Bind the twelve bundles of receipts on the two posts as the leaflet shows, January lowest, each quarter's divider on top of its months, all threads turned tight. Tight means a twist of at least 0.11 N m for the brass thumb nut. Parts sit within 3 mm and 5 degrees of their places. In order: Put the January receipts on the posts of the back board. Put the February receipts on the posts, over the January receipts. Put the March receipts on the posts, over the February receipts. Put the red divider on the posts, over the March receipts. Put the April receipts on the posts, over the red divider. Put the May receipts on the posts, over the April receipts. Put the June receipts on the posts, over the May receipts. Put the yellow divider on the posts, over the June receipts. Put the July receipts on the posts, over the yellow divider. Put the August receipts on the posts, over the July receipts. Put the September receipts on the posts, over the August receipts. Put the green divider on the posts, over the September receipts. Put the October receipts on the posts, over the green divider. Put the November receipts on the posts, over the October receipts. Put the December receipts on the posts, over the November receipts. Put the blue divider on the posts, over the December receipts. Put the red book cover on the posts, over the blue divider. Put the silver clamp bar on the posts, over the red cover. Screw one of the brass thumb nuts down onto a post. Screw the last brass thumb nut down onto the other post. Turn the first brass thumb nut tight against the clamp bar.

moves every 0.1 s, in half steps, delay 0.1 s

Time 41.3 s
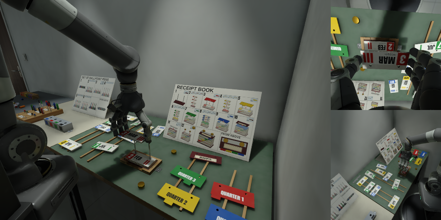C520 R467579397499600501416498554121t500425676i530568678m500569678r470569678e402458344

R511510494
hold
hold
hold
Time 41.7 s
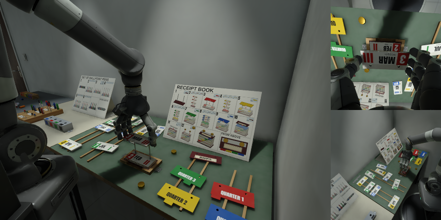C520 R470581395499600500416499554121t500425676i530568678m500569678r470569678e403458347

hold
R500502500502500499500
R500504500
R500506500502500499500
R500508500
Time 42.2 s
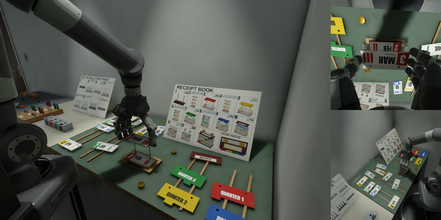C520 R470581395500600501416499554121t500425676i530568678m500569678r470569678e403458346

R499508498
R500506500
R500506500
R500508500
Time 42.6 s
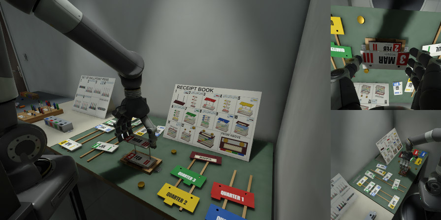C520 R470583395500600501416499554121t500425676i530568678m500569678r470569678e403458347

hold
hold
hold
R500514500
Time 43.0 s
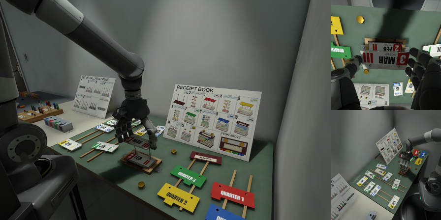C520 R470584395500600501416499554121t500425676i530568678m500569678r470569678e404458348

R500532500
R500550500
R500562500
R500562500
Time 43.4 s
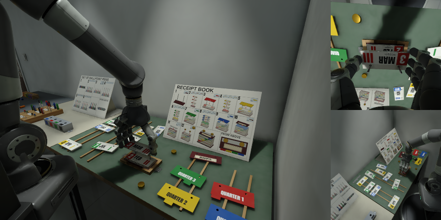C520 R470592395500600501416499554121t500425676i530568678m500569678r470569678e406458353

R500552500
R499534498
R500516500
R498506501
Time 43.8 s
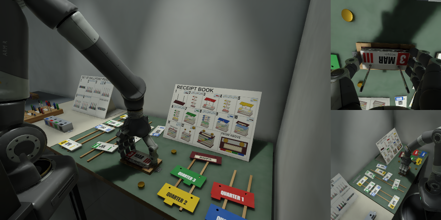C520 R470602395500600501416499554121t500425676i530568678m500569678r470569678e412460362

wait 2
R500500500
Rt500507501i500496501m500497500r500497500
Rt500502500i500499500m500499500r500499500
R500498500t500499500i500501500m500501500r500501500
Rt500498500i500502500m500502500r500502500
R500494500t500497500i500504500m500504500r500504500
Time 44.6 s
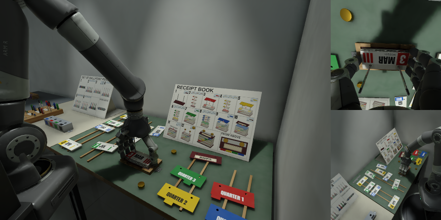C520 R470603395500600501416499554122t500424676i530569678m500569678r470569678e412460362

R500482500t500496500i500505500m500505500r500505500
R500468500t500498500
R500442500t500498500i500506500m500506500r500506500
R504418499500498500500i500505500
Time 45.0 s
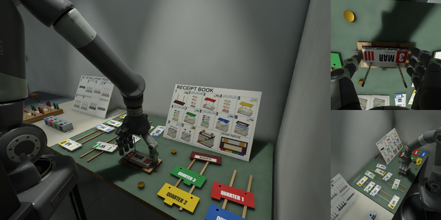C520 R470599395500600502416499554131t500420676i530574678m500574678r470574678e410459359

R516410490
R534416481498498501500
R558440468
R579466454499498503500
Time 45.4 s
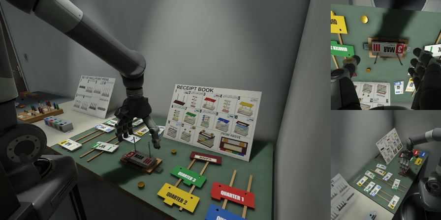C520 R474580393501600502415499553136t500419676i530578678m500578678r470578678e403458346

R597490445499496503500
R608506439498496501500
R609520438
R604526440499498498500
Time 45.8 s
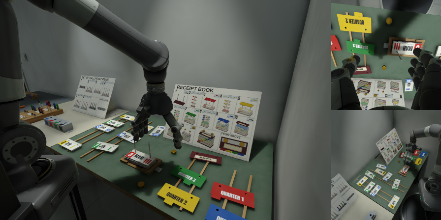C520 R494576381499600502414498551136t500419676i530578678m500578678r470578678e412459356

R582526451
R561522463499498498500
R553520470
R553520470499498498500e546518502
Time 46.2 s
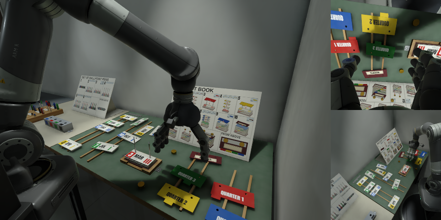C520 R513582370498600501413498549136t500419676i530578678m500578678r470578678e428465367

R553520470e548516480
R554520467501498497500e550516469
R554520467e550518467
R556522467499498498500e553522464
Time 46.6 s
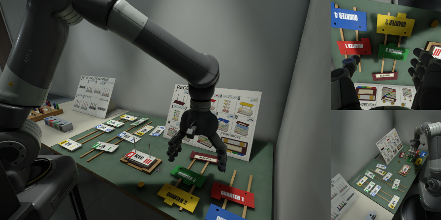C520 R525586363498600501412498548136t500419676i530578678m500578678r470578678e440470365

R567526462e561528456
R576532457499498498500e569538451
R571536457e564540453
R561536463501498497500e555540458
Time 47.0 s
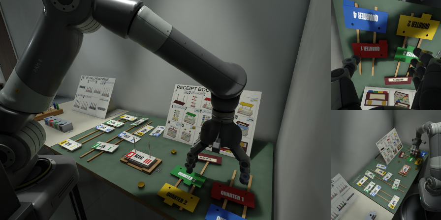C520 R540592355498600500411498546136t500419676i530578678m500578678r470578678e454477356

R540528477501498497500e538530471
R521522488
R508512497499498498500
hold
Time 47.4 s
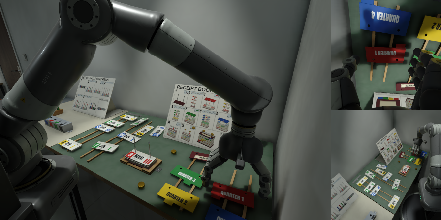C520 R550599349498600501411498545136t500419676i530578678m500578678r470578678e463484349

hold
hold
hold
R498508501
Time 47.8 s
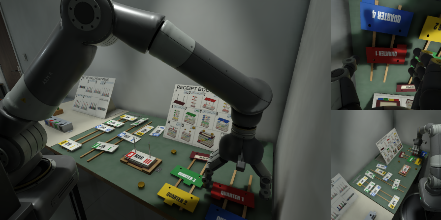C520 R550599349499600501411499545136t500419676i530578678m500578678r470578678e463484349

R499516503e507504489
R499524503e509508479
R500526500e509510479
R500524500e509510484
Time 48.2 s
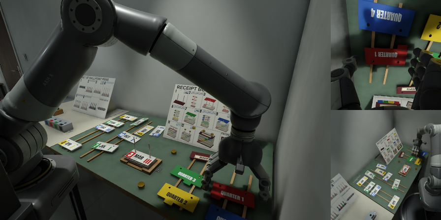C520 R550603349499600501411499545136t500419676i530578678m500578678r470578678e465485347

R499516503e506506487
R498508501
R500502500
hold
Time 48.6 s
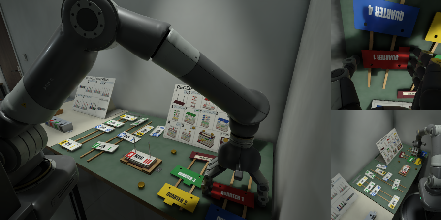C520 R550607349499600501411499545136t500419676i530578678m500578678r470578678e466486344

Rt500505500i500496500m500496500r500496500
Rt500513500i500489500m500488500r500488500
Ri500489500m500488500r500488500
Rt500509500i500496500m500495500r500495500
Rt500496500i500501500m500500501r500500501
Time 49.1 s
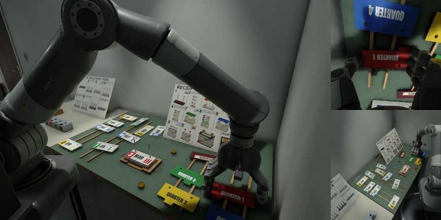C520 R550607349499600501411499545121t500426676i530570678m500570678r470570678e466486344

Rt500500501i500499500m500499500r500499500
Rt500502502m500497501r500497501
Ri500497500
Rt500506500i500495500m500495500r500495500
Rt500506500
hold
R500498500
R498486501i500498500
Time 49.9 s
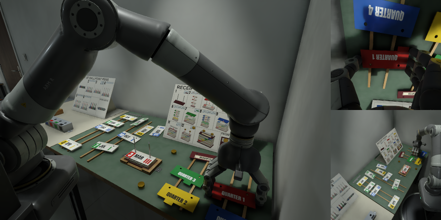C520 R550607349499600501411499545121t500424676i530568678m500568678r470568678e466486344

R493472505
R477458513500502500500
R460446523
R435442537500502500500
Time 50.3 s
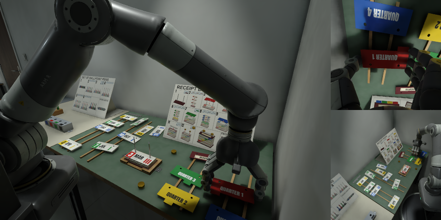C520 R548601351499600501411499545120t500425676i530568678m500568678r470568678e462483345

R415442548500504500500
R406446556501504502500
R402450557501504502500
R399454556499504503500
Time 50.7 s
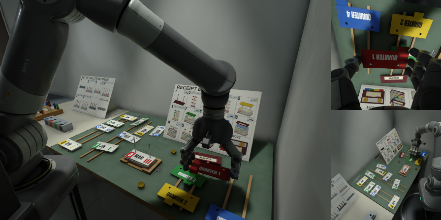C520 R530588361500600501412500548120t500425676i530568678m500568678r470568678e445470348

R396458560499504503500
R395470562
R395480562501504502500
R392488561
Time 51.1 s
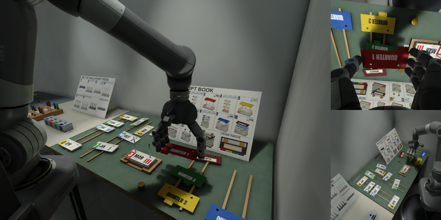C520 R507579374500600501413500550120t500425676i530568678m500568678r470568678e424462351

R391494563501504502500
R397500561
R403504555499502503500
R424508543499504503500
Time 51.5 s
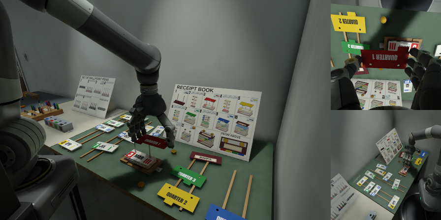C520 R483578388501600501415500553120t500425676i530568678m500568678r470568678e406458350

R446510533
R471512519
R488510507
hold
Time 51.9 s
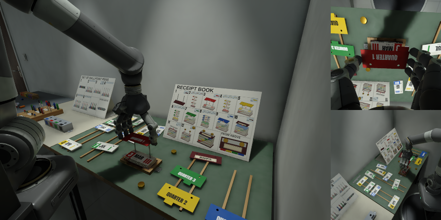C520 R471580395501600500416501554120t500425676i530568678m500568678r470568678e400458349

R500502500503502501500
hold
hold
hold
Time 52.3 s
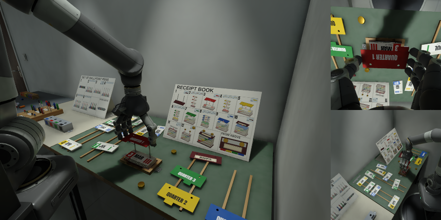C520 R470581395500600501416499555120t500425676i530568678m500568678r470568678e400458349

R501500502500498500500
R501502502
R500506500
R500508500
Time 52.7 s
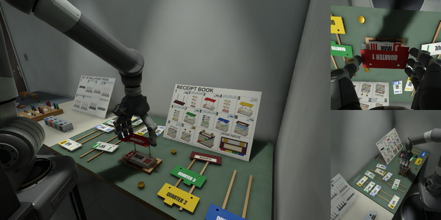C520 R470581395500600501416499554120t500425676i530568678m500568678r470568678e401458350

R500508500
R500508500
R500508500
R500506500
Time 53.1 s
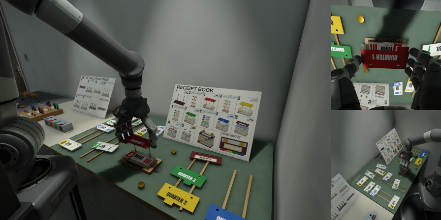C520 R470583395500600501416499554120t500425676i530568678m500568678r470568678e402458350

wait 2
R500500500
hold
R500502500
R500514500
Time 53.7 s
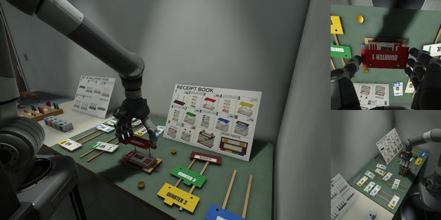C520 R470584395500600501416499554120t500425676i530568678m500568678r470568678e402458350

R500530500
R500548500
R500558500
R500556500
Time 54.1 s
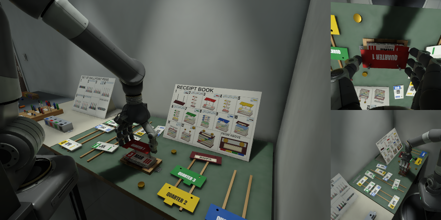C520 R470590395500600501416499554120t500425676i530568678m500568678r470568678e407459352

R500546500
R497530499
R500514500
R500504500
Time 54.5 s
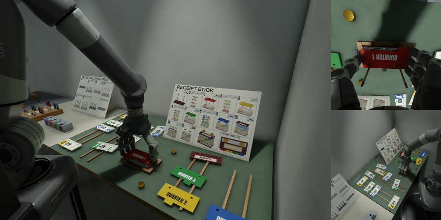C520 R470601395500600501416499554120t500425676i530568678m500568678r470568678e415460355

hold
hold
Rt500504501i500498501m500498501r500498501
R500498500t500501500i500499500m500499500r500499500
Rt500499500i500501500m500501500r500501500
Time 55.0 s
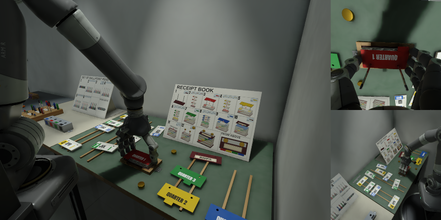C520 R470601395500600501416499554121t500425676i530569678m500569678r470568678e415460355

R500494500t500498500i500502500m500502500r500502500
R500484500t500497500i500504500m500504500r500504500
R500470500t500500501i500501500m500501500r500501500
R498446501t500496500i500507500m500506500r500507500
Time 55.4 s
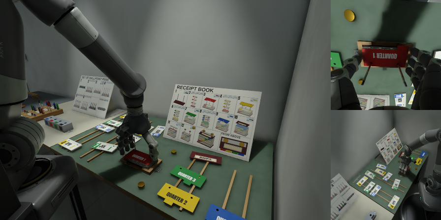C520 R470598395500600501416499554126t500422676i530571678m500571678r470571678e414460354

R494428502i500508500m500507500r500508500
R479424508t500497500i500507500r500507500
R461432516t500499500i500503500
R435454526
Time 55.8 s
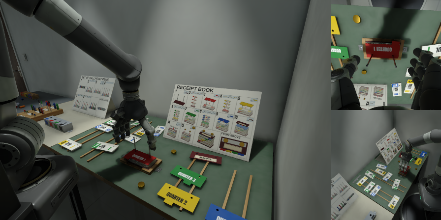C520 R467583397500600501416500554136t500419676i530579678m500578678r470578678e402458350

R412476532e437502485
R399494537499500503500e440504488
R393506539
R392514542
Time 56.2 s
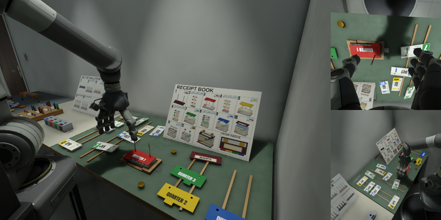C520 R447579404500600501416500554136t500419676i530579678m500578678r470578678e387458346

R391520540
R391524540
R394528541e492500501
R394530541
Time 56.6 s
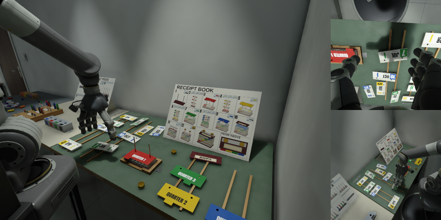C520 R423583413501600500416500554136t500419676i530579678m500578678r470578678e381459342

R394528541501500504500
R391528540
R394528541
R399530539
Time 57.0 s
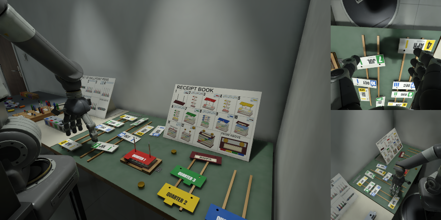C520 R400589422500600500416500554136t500419676i530579678m500578678r470578678e384459345

R406530535
R420530532
R435530526501500504500
R458526518e557512556
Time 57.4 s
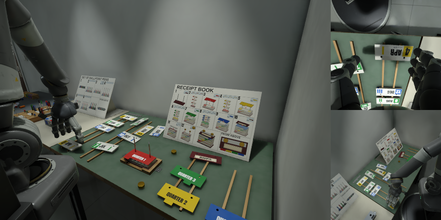C520 R381596429500600500416500555136t500419676i530579678m500578678r470578678e398459358

R477520508
R491510503
hold
hold
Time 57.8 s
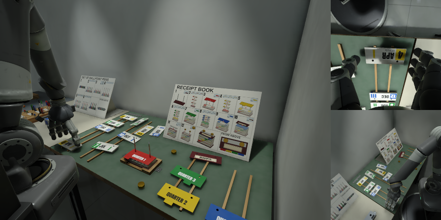C520 R376599431499600500416499555136t500419676i530579678m500578678r470578678e407461367

hold
hold
R502508499
R502516499
R502522499
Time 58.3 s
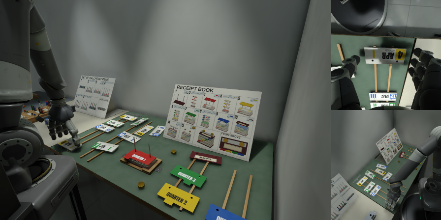C520 R376600431499600501416498555136t500419676i530579678m500578678r470578678e407461368

R502526499
R500522500
R499516498
R499508498
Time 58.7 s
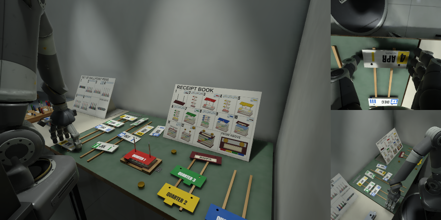C520 R376605431499600500416499555136t500419676i530579678m500578678r470578678e410463373

hold
hold
Rt500506500i500495500m500496500r500496500
Rt500514500i500488500m500488500r500488500
Ri500488500
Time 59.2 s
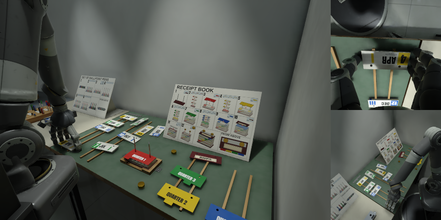C520 R376606431499600501416498555131t500422676i530576678m500576678r470576678e410463374

Rt500500501i500500501m500501500r500501500
Rt500501502i500502501m500502501r500502501
Rt500505502i500500501m500500501r500500501
Rt500508501i500495500m500495500r500496500
